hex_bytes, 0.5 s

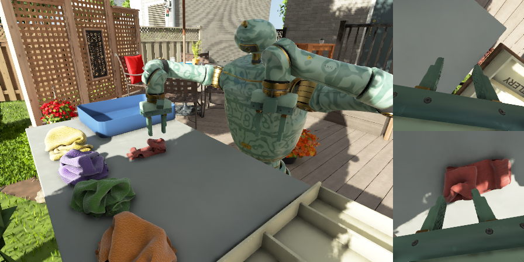R -152 349 816, -2 100 0, -84 -2 -55, 45. L 208 260 591, 0 100 0, 86 0 -51, 50. Base. Camera 1232, 0 39 92, 100 -1 0

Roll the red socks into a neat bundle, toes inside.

8107259B36DE7E68DD9528008008008008008008B0800800800
